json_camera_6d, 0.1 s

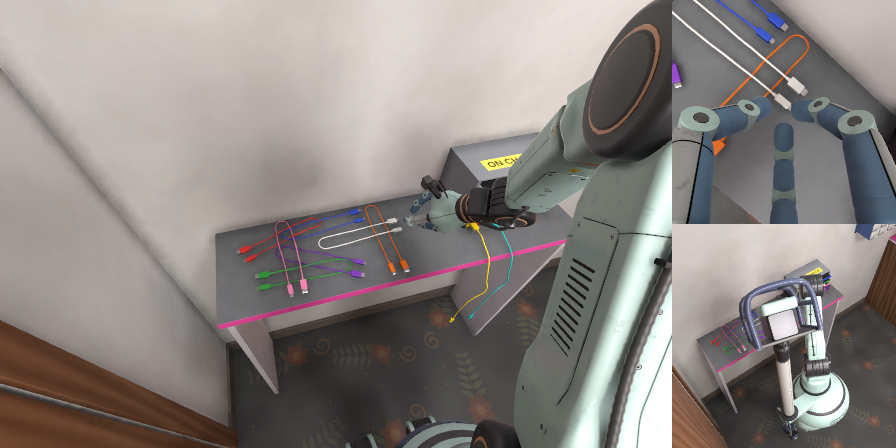R 196 -19 755, -47 8 88, 83 -32 46, 18, tips 0 -21 146, 13 8 146, -13 7 147. Base. Head -15 50. Camera 1524, 0 -64 -77
{"arm": {"position": [0.196, -0.019, 0.755], "rotation": [-0.315, -0.945, -0.085, 0.827, -0.317, 0.464], "gripper": 0.018, "thumb": [0.000, -0.021, 0.146], "index": [0.013, 0.008, 0.146], "middle": [-0.013, 0.007, 0.147]}, "base": [0.000, 0.000, 0.000], "head": [-0.263, 0.873]}

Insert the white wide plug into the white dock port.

{"arm": {"position": [0.193, -0.022, 0.762], "rotation": [-0.531, -0.829, -0.172, 0.690, -0.542, 0.481], "gripper": 0.018, "thumb": [0.000, -0.021, 0.146], "index": [0.013, 0.009, 0.146], "middle": [-0.013, 0.007, 0.147]}, "base": [0.000, 0.000, 0.000], "head": [-0.264, 0.873]}
